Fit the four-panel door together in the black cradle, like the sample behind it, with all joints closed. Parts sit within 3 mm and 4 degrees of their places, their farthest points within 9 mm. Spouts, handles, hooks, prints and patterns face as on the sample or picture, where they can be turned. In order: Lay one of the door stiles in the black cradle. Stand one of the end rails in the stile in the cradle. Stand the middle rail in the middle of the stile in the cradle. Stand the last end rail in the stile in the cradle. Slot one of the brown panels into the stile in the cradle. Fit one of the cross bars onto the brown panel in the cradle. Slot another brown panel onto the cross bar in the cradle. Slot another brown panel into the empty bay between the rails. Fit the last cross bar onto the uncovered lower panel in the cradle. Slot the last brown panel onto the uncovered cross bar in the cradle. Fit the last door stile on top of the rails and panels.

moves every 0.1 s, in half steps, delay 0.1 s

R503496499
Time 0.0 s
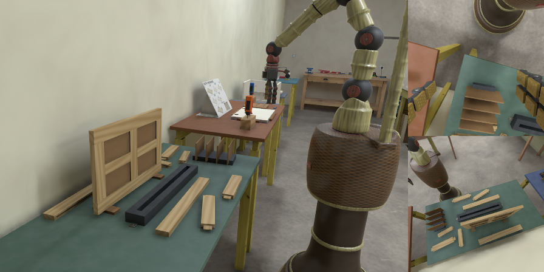C516 R592569675500600500499500400132e658437625

B501501500
B503505500
B506510500
B510515500
B514519500
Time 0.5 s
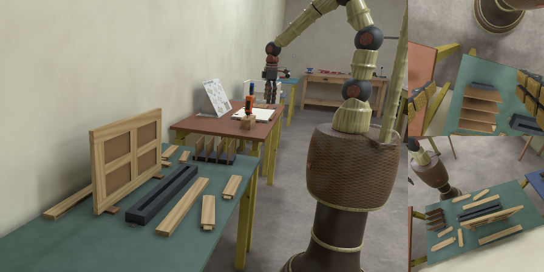C516 R590569672500600500499500400132e655437621

R500498496 B517524500
B520529500
B523534500
B526538500
B528542500
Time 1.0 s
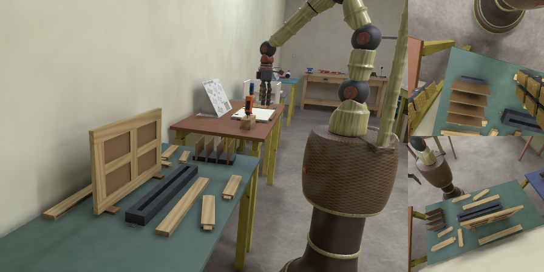C516 R578569656500600500499500400132e644437606

B531545499
B533549499
B535552500
B537555500
B539558500
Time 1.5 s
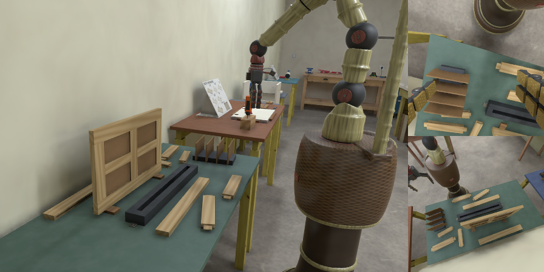C516 R561569631500600500499500400132e627437581

B541560500
B542561500
B543563500
B543564499
B544565499
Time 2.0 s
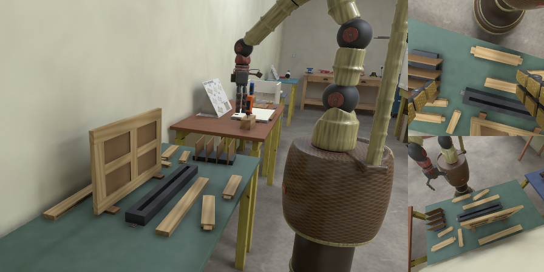C516 R539570600500600500499500400132e605437549

B544565500
B544565500
B544564500
B543563500
B542561500
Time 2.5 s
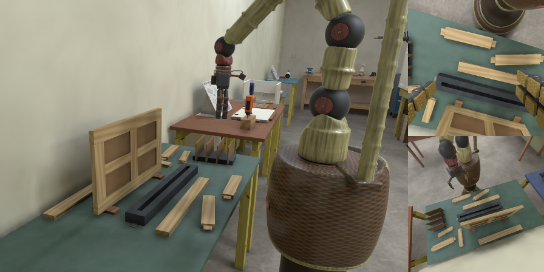C516 R515569567500600500499500400132e582437516

B540559499
B539558499
B538556500
B536553500
B534549500
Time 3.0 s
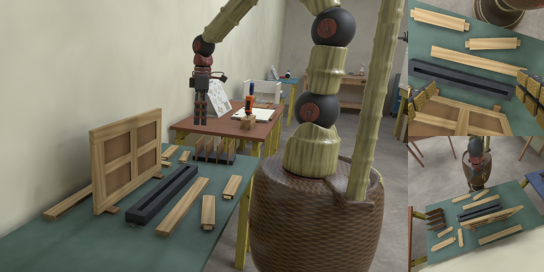C516 R495569538500600500499500400132e561437487

B531546500
B529542500
B526538500
B523534500
B520530500
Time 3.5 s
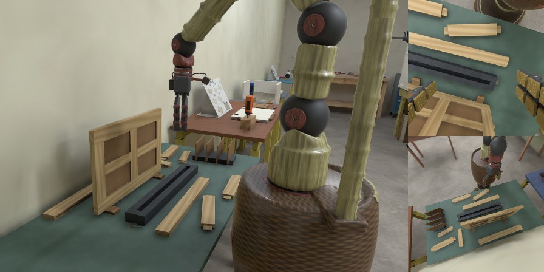C516 R480569517500600500499500400132e546437466

B517525499
B514520499
B510515500
B507511500
hold
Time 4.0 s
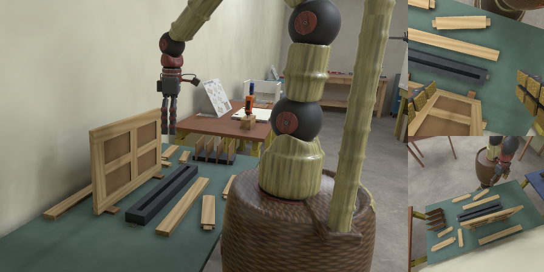C516 R474569507500600500498500400132e540437457

hold
hold
hold
hold
hold
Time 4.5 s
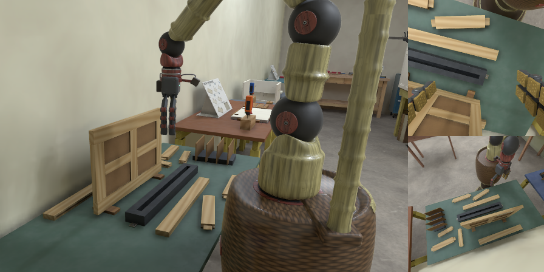C516 R474569508500600500498500400132e539437456

hold
hold
hold
R475512487499512502460
R446530474499526502460
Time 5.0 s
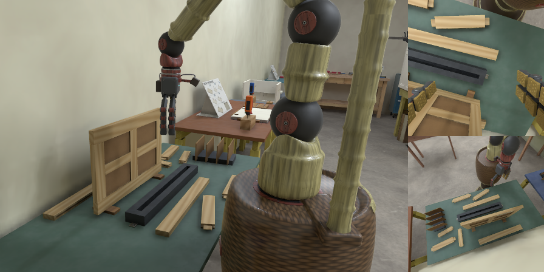C516 R472570507499600500495500400132e538438457

R422548470501540503460
R411556474500546504500
R407558472501550507500
R407556472500554509460
R409554469502556510460
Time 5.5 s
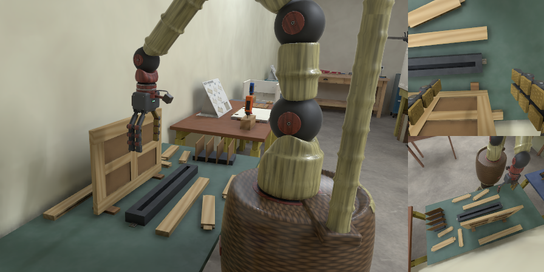C516 R449585500497600501456500410111e520445462

R408554466502558510464
R406552461502560510500
R406552461503560508500
R405550463503560508500
R406550465503560508500
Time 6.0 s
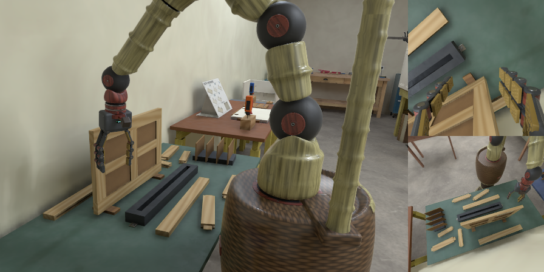C516 R425599491494600506416499445075e500456462

R404550471505560509500
R402550479503560508500
R400550493503558508500
R402552509504556506500
R405552526502554505500
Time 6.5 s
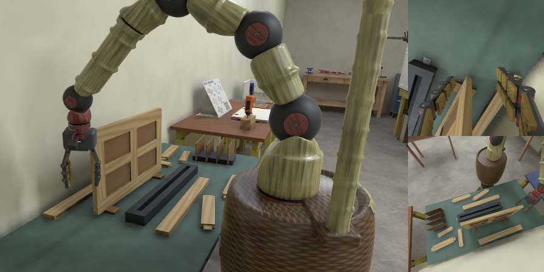C516 R399613487495599513400496495075e479474460

R408550540502552505500
R413548554503546503500
R418546562503538503500
R424546569503524503500
R433546569
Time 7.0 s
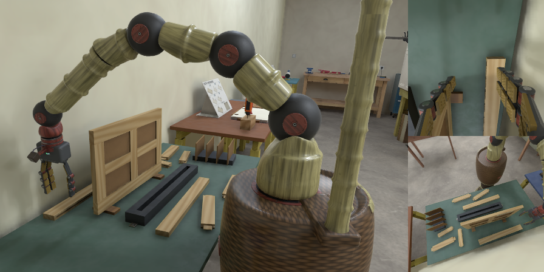C516 R376626500499599515405495531075e463500467

R454552554
R476556535
R492558518
R498550510
R503530503
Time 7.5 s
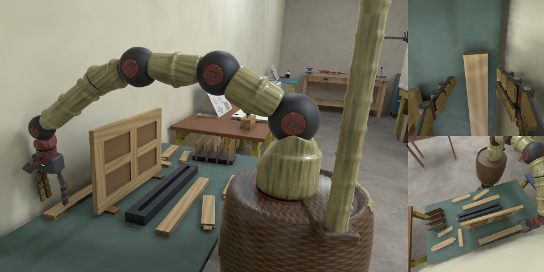C516 R369641509499599516405494531075e457518472

R502510501
hold
R503494497502500501500
hold
hold
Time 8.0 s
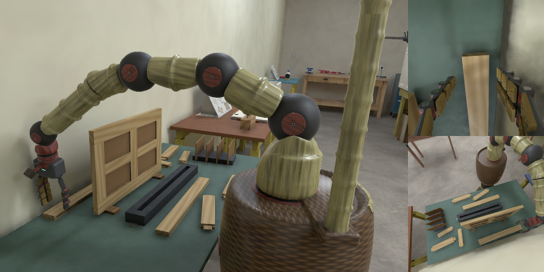C516 R369643509498599516405493531075e457519472

hold
hold
hold
R503492497
hold
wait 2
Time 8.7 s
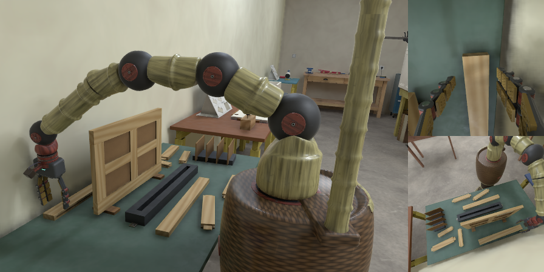C516 R369642509498599517405493531075e457518472

R503496499
R503500499
R502512496
R500524496
R501528498
R501522503
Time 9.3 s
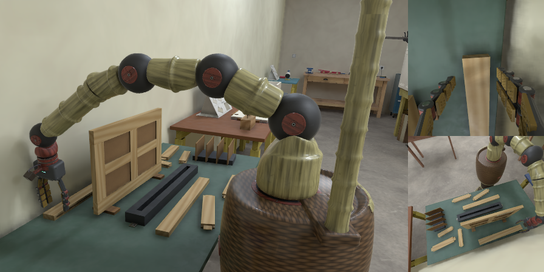C516 R369646508499599516405493531075e456522472

R504510502501500503500
hold
hold
R501494498500500500460
R501496498500500500460
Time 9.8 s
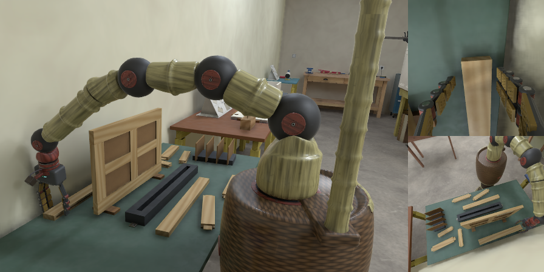C516 R369649509498599517405492531075e456523472

R501496498500500500460
hold
R503494499500500500460
R503496499500500500460
R503496499500500500460
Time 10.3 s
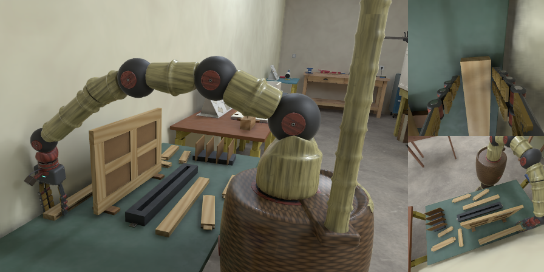C516 R369649509498599517405493531050e456523472

R503496497500500500490
R503496497500500500490
R503496497500500500490
hold
hold
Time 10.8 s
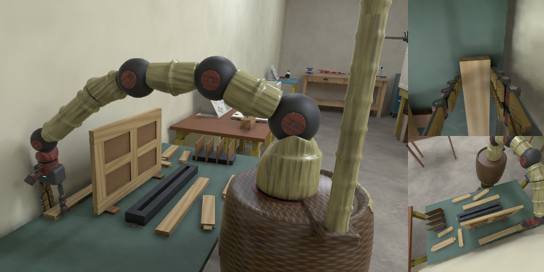C516 R369649509498599517405493531050e456523472

hold
hold
hold
R498494479
R493490457
R491490431500496500500
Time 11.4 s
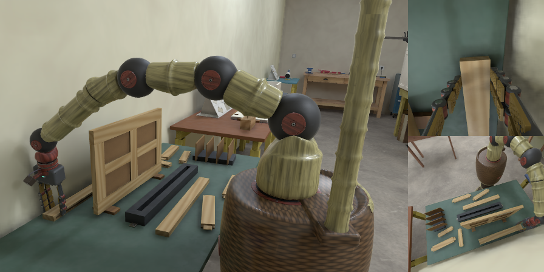C516 R368648505498599516405493532049e456523470

R492490418502494501500
R499490412502492501500
R508492412503492499500
R516492413503490499500
R523494414503488499500
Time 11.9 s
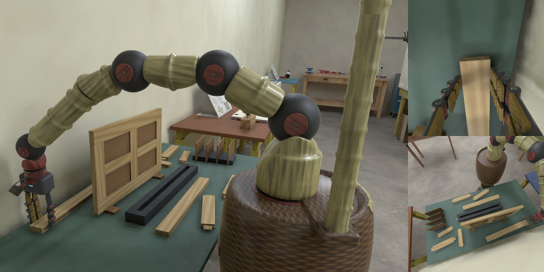C516 R369648483496599515403492525049e455516459

R528492416503488499500
R532492418503488499500
R537494420503486499500
R542496420503484499500
R545496423503486497500
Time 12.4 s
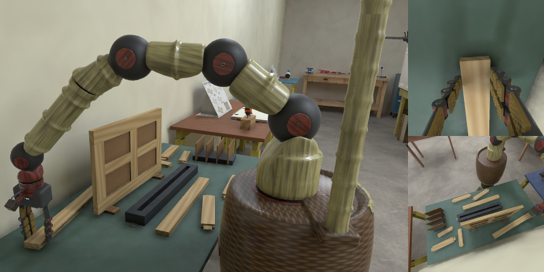C516 R377648462494599514401492512049e459507447

R543496427503486497500
R540498439503486499500
R533498451503488499500
R523498473
hold
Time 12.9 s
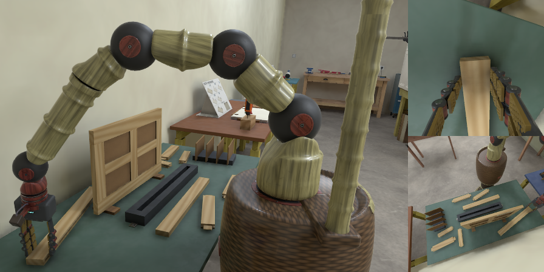C516 R386648447493599514400493502049e462502439

hold
R500496504504500500500
hold
hold
hold
R504494502506500501500
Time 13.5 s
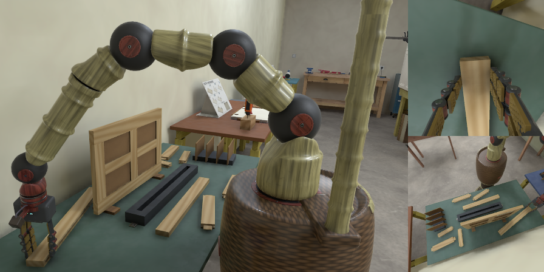C516 R386648447493599514400493502049e461502439

R502496501502500501525
R502496501
hold
hold
hold
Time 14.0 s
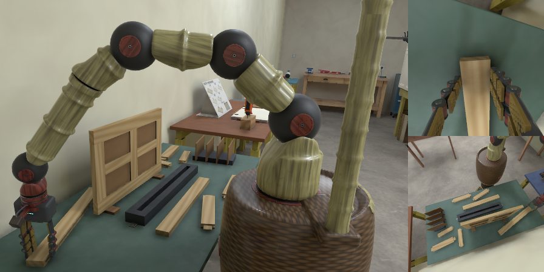C516 R386648448493599514400493502053e461502439

hold
hold
hold
hold
hold
hold
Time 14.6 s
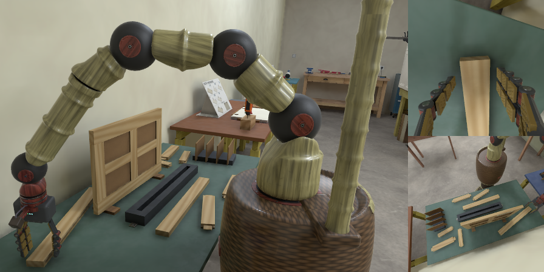C516 R386648447493599515400493502075e461502439

hold
R503498503
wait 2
R501496503
hold
R502494505
R504480517498500499500
R504468535495498498500
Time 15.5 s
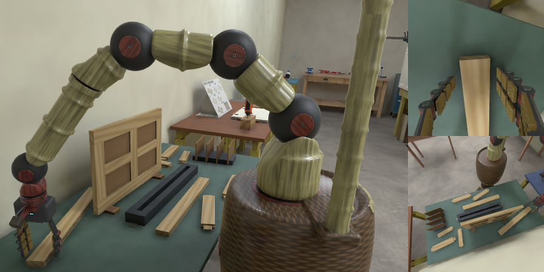C516 R386648448493599515400493502075e462501440

R505470563491498496500
R506484590487500494500
R504492605485500494500
R502494604485500495500
R505496588489500495500
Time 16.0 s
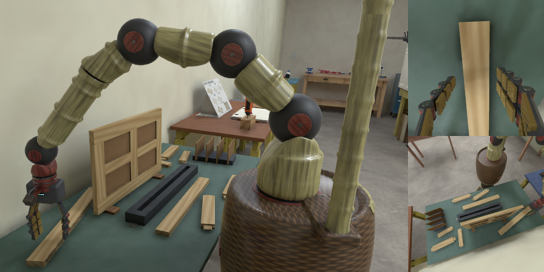C516 R386644468498600505400497502075e462501456

R505494568491500496500
R504496535
R501494512
hold
hold
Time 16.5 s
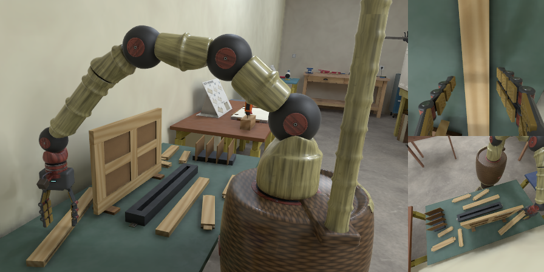C516 R386643480500600499400500502075e462502463

hold
hold
hold
R501496498
hold
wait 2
